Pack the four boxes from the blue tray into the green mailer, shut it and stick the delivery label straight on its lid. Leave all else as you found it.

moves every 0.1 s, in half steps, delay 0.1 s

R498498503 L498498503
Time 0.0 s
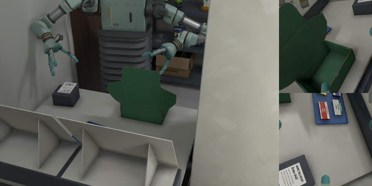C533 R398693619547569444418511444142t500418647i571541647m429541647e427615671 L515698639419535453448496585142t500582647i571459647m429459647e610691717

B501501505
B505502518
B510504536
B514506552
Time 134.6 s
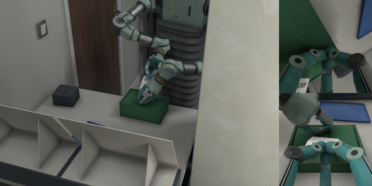C533 R513717634469538413425546547000t500494646i504504646m491505645e468670701 L501736601441580496475478406000t500507647i502496646m491498648e597699637

L502470501500500496500
L500456500501500487500
L497446501501500477500e455452478
L495448504501502465500
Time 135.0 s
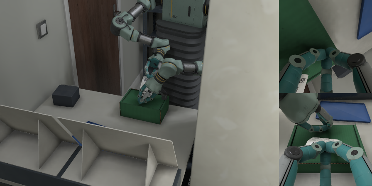C533 R513717633469538413425546547000t500494646i504504646m491505645e468670701 L501734601443582497475479406000t500507648i503496647m491497648e597697635

R501496503 L493450503502502459500
R492498476503496507500 L492448502502502456500
R483500449506490513500 L493450500502502456500
R477510428506490513500e495500504 L493456500500502462500
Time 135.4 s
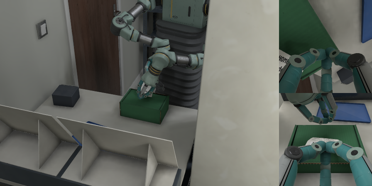C533 R513717633469538413425546547000t500494646i504504646m491505645e468670701 L500727601460592498470485406000t500507648i503496647m491497648e586687632

R476518430504492509500 L494466501500500469500t500495497i496504497m508502496
R484530447502496504500t500510495i487491492m509495495 L499476502500500481500
R490538470503498499500t500511494i486490490m510494494 L502486504
R498542492506498499500t500512493i484489489m512493493 Lm507503496
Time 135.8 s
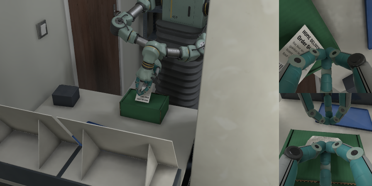C533 R509720622470538413420540545000t500494646i504504646m491505645e468670701 L500721600478597499468491406000t500508647i504496647m492497648e576676632

R503542507t500508496i489492493m507496496 L502500504
R506538513506500499500 L503518507t500495497i496504497
R505536515507500497500e505518503 L502542508
R504524512i489492492 L504560512
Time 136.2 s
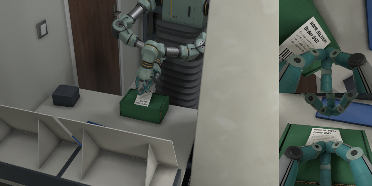C533 R509727621471541413420539545000t500494646i504504647m491505644e469675702 L500721600479598499467492406000t500508647i504496646m491497648e575676632

L504566512t500496498
Rt500509495 L505558510
Ri488492492 L505546508500500500500i497503498
Rm508496495 L503538507m506502497
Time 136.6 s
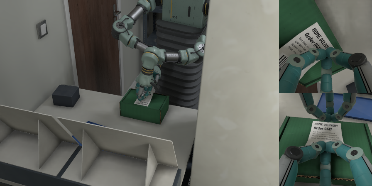C533 R509730622472543414420539546000t500494646i504504646m491505644e469676702 L500732602479598499467492406000t500508647i504496646m492498648e576681634

L501530506
L501520506
Ri489492493m507496496 Lt500495497i495505497m508504495
Ri488492492m508495495 Lt500493497i493506496m510504495
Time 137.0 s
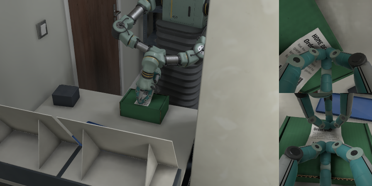C533 R509730622471543414420539546000t500494646i504504646m491505644e469676702 L500736602479598498467491406000t500507647i504496646m492497648e576683635

Rt500510494i487491490m509494494
Rt500511493i485490489m511494493 Lm510504495
Rt500509495i487491491m509495495
Rt500508496i489492493m507496496
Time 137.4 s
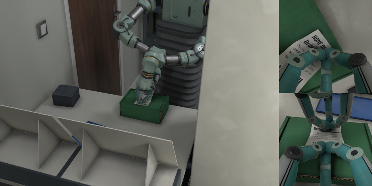C533 R509730622472543414420539546000t500494646i504504646m491505644e469676702 L500736602479598498467491406000t500507647i504496646m492497647e576683635

Rt500501498i497497496m503498498 Lt500493497i493506496m511504495
Rt500493500i506502499m497501501
Rt500491500i509504500m495502502
Rt500493501m495503502
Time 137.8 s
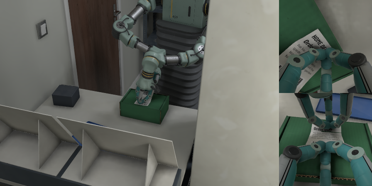C533 R509730622472543414420539546001t500492646i506504646m491505645e469676702 L500736602479598498467491406000t500507647i504496646m492497648e576683635

Rm496502502
Rm497502502
Ri501500500 L504516505
R501498503506500499500
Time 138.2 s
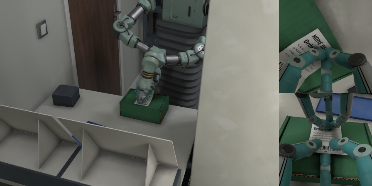C533 R509730622472543414420539546015t500485646i513508646m486508647e469676702 L500736602479598498467491406000t500507647i504496646m492497648e576683635

R502496508515500495500
R504494512521500492500
R505492515524500492500m501500499
R505494515520500494500
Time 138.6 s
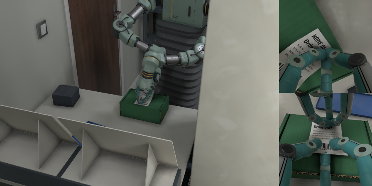C533 R510730623472548417421538548016t500485647i513508646m484509648e469675702 L500736602478598498467491406000t500507647i504496646m492497648e576683635

Rm503499498
Rm504498497
hold
Rm501499499
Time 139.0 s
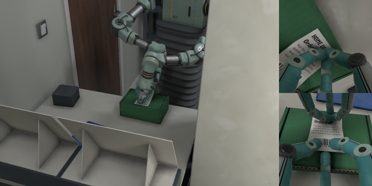C533 R510730625474556421422536551016t500485647i513508646m486508647e468672702 L500736602478598498467491406000t500507647i503496646m492497648e576683635

hold
Rm500500501
hold
R495494518t500491500i508504500m492505500 L503506507502500501500
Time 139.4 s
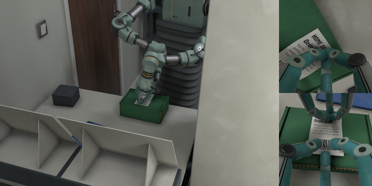C533 R510730625474556422422535552015t500485647i513508646m487508646e468672702 L500736602478598498467491406000t500507647i503496646m492497648e576683635

R489484547t500483500i515509500m485509500 L505486510502500508500
R470472569503504495500t500477500i521512500m479512500e454472532 L509474523501500513500
R449464572506510487500t500478500i520512500m480511500e437482555 L516470541
R432460566509516482500i513508500e428532592 L521474553500500507500t500493497i493506496m510504495
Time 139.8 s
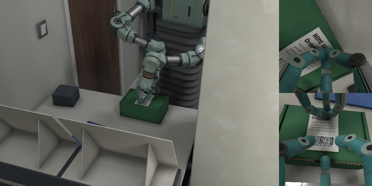C533 R508729630474557422422536552044t500469647i526515646m474515647e465670704 L501735603476597499468491406000t500507647i504496646m492497648e579685634

R424460556511518479500e437592621 L520492551m511504494
R417464552511520479500e461636636 L513506539t500492496
R412464546510518480500m499501500e490648631 L508516524i492506495
R407464545510520480500e516642617 L505524515
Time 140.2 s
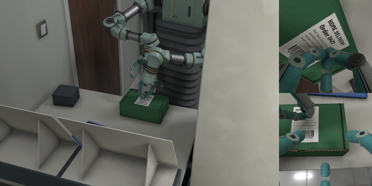C533 R498722640474564428432541561073t500455647i538522646m461522647e455679720 L503733610472596498468489406000t500507647i504496647m492497648e585688633

R406464547510520480500e533624594 L505528508
R413466547512520481500e537596569 L504524505t500495497i495505497m508503496
R424472542510518485500e532568546
R447480528507512488500e524542525 Lt500493497i493506496m510504495
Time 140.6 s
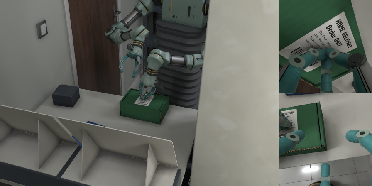C533 R483717647475571435443544570074t500455647i539523646m461522647e458700737 L504736611472596499468489406000t500507647i503496646m492497648e586691634

R470488514 Lm511504494
L504498505
R497496501500502500500 L505480510
R502498501 L511470528
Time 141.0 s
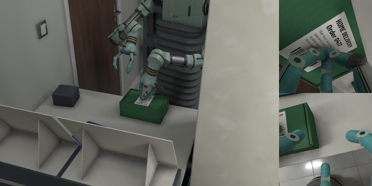C533 R476715651475575438449544574074t500455647i538523646m461522647e460705740 L504736611472596498468489406000t500507647i503496646m492498648e586691634

L518468550i493506496m510503495
L522484554m510504494
L520508546i492506495m511504494
L511524528
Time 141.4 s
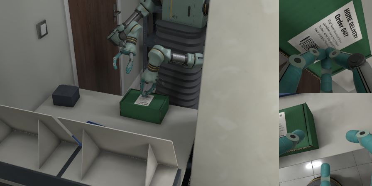C533 R476715651475575438450545574074t500455647i538523646m461522647e460705740 L506733617472596498468489406000t500507647i504496647m492497648e590691633

L505534515
L503528507
L502516504i493506496m510504495
Li493506496
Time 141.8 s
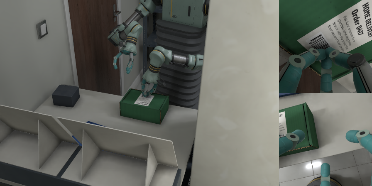C533 R476715651475575438450545574074t500455647i538523646m461522647e460705740 L507737620472596499468489406000t500507647i503496647m492497648e591694635

Lm511504494
L506492502t500499498i499503498m505501496
L512468500t500514500i514494501m490492499
L529448502493504500500t500531501i524488500m481486499
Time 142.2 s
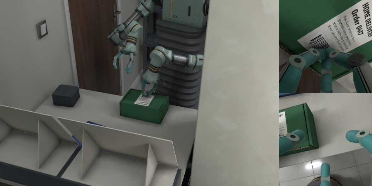C533 R476715651475574438450545574074t500455647i538523646m461522647e460705740 L507737621472596498468489406000t500508647i503496647m492497648e591694635

L552438504480508502500t500526500i528485500m476484500
L577444513467512503500t500521499i523487500m479488500
L595454515460514503500m487493500e591502484
L602458515456514503500e596506490
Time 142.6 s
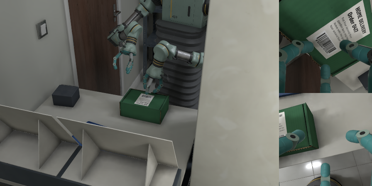C533 R476715651475575438450545574074t500455647i538523646m461522647e460705740 L513729620472595491465481408054t500536647i529483647m471483647e598691631

L605462514455516504500i502499500
L605462514453516503500
L604464516454516502500
L604464516454516502500
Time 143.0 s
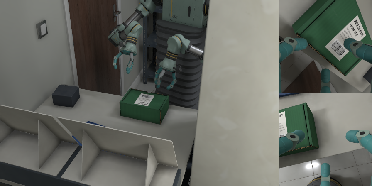C533 R476715651475575438450545574074t500455647i538523646m461522647e460705740 L529723622467590471459458419066t500541647i535479647m464480647e615691629

L604464516456516503500
L593468514460514503500
L575472512467512503500
L548482509478508500500
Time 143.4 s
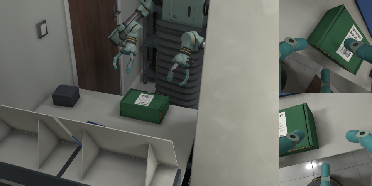C533 R476715651475574438450545574074t500455647i538523646m461522647e460705740 L546717623462579452453439436066t500541647i535479647m464480647e632691631

L526488504
hold
hold
hold
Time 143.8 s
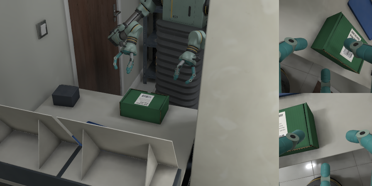C533 R477715651475575438450544574074t500455647i538523646m461522647e460705740 L552715624460574446451433444066t500541647i535479647m464480647e638690632

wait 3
R501496503 L500498504
R500496504
hold
L500498504
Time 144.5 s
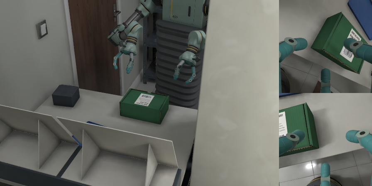C533 R476715651475575438450544574074t500455647i538523646m461522647e460705740 L552715624460575446451433444066t500541647i535479647m464480647e638690632

hold
hold
hold
hold
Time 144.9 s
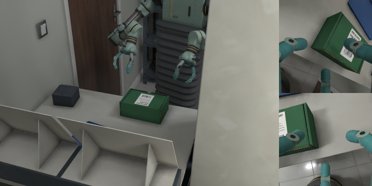C533 R476715651475575438450544574074t500455647i538523646m461522647e460705740 L552715624460575446451433444066t500541647i535479647m464480647e638690632

hold
hold
hold
hold
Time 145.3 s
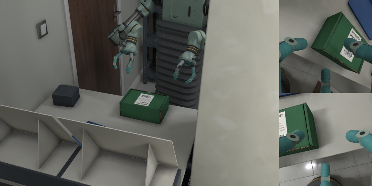C533 R476715651475575438450544574074t500455647i538523646m461522647e460705740 L552715624460575446451433444066t500541647i535479647m464480647e638690632

done
